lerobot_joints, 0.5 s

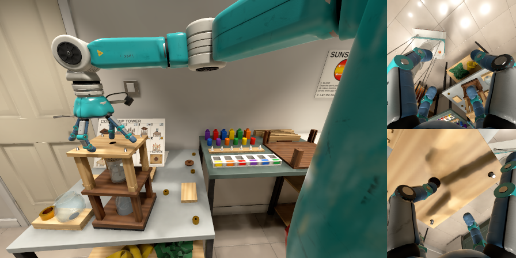R joints 80 36 -73 72 -94 86 104, 549 -160 328, 1 0 -100, -60 80 -1, 61, tips 0 -37 123, 91 0 113, 0 37 123, -89 0 114. L joints 75 88 -41 129 -63 104 115, 307 320 527, 1 0 -100, 63 77 0, 77, tips 0 45 123, 45 0 123, 0 -46 123, -46 0 123. Torso joints 591. Base. Head -50 20. Camera 136 -71 486, 61 -72 -34, -77 -64 0
{"right_j1.pos": 79.6, "right_j2.pos": 36.2, "right_j3.pos": -73.0, "right_j4.pos": 71.8, "right_j5.pos": -93.7, "right_j6.pos": 85.8, "right_j7.pos": 103.7, "right_grip.pos": 49, "right_thumb_x.pos": 0.0, "right_thumb_y.pos": -37.4, "right_thumb_z.pos": 123.0, "right_index_x.pos": 91.0, "right_index_y.pos": 0.0, "right_index_z.pos": 113.1, "right_middle_x.pos": 0.0, "right_middle_y.pos": 37.4, "right_middle_z.pos": 122.9, "right_ring_x.pos": -89.2, "right_ring_y.pos": 0.0, "right_ring_z.pos": 114.5, "left_j1.pos": 74.9, "left_j2.pos": 88.3, "left_j3.pos": -41.4, "left_j4.pos": 129.1, "left_j5.pos": -62.6, "left_j6.pos": 103.7, "left_j7.pos": 114.7, "left_grip.pos": 61, "left_thumb_x.pos": 0.0, "left_thumb_y.pos": 45.4, "left_thumb_z.pos": 122.7, "left_index_x.pos": 45.0, "left_index_y.pos": 0.0, "left_index_z.pos": 122.7, "left_middle_x.pos": 0.0, "left_middle_y.pos": -45.5, "left_middle_z.pos": 122.8, "left_ring_x.pos": -46.1, "left_ring_y.pos": 0.0, "left_ring_z.pos": 123.3, "t1.pos": 590.9, "forward.pos": 0.0, "left.pos": 0.0, "turn_left.pos": 0.0, "pan.pos": -49.9, "tilt.pos": 19.9}

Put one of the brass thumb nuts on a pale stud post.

{"right_j1.pos": 80.0, "right_j2.pos": 36.5, "right_j3.pos": -72.7, "right_j4.pos": 72.1, "right_j5.pos": -93.3, "right_j6.pos": 86.4, "right_j7.pos": 103.8, "right_grip.pos": 50, "right_thumb_x.pos": 0.0, "right_thumb_y.pos": -37.4, "right_thumb_z.pos": 123.0, "right_index_x.pos": 94.0, "right_index_y.pos": 0.0, "right_index_z.pos": 109.9, "right_middle_x.pos": 0.0, "right_middle_y.pos": 37.6, "right_middle_z.pos": 122.9, "right_ring_x.pos": -95.1, "right_ring_y.pos": 0.0, "right_ring_z.pos": 109.2, "left_j1.pos": 74.9, "left_j2.pos": 88.3, "left_j3.pos": -41.4, "left_j4.pos": 129.1, "left_j5.pos": -62.6, "left_j6.pos": 103.7, "left_j7.pos": 114.7, "left_grip.pos": 62, "left_thumb_x.pos": 0.0, "left_thumb_y.pos": 45.3, "left_thumb_z.pos": 122.7, "left_index_x.pos": 45.3, "left_index_y.pos": 0.0, "left_index_z.pos": 122.5, "left_middle_x.pos": 0.0, "left_middle_y.pos": -46.1, "left_middle_z.pos": 122.7, "left_ring_x.pos": -46.0, "left_ring_y.pos": 0.0, "left_ring_z.pos": 123.4, "t1.pos": 590.9, "forward.pos": -0.1, "left.pos": 0.0, "turn_left.pos": 0.0, "pan.pos": -49.9, "tilt.pos": 20.0}
